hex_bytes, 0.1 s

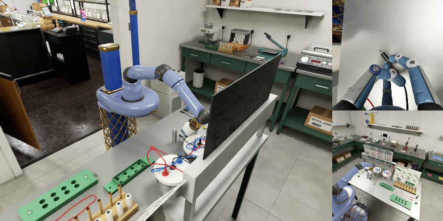R 112 779 994, -34 83 43, 53 55 -65, 20, tips 0 28 102, 12 5 145, -12 5 145. Base. Camera 794, 1 51 86, 100 -2 0

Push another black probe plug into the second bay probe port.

800800800800800800C7980080080081181780D7F4820811800800800
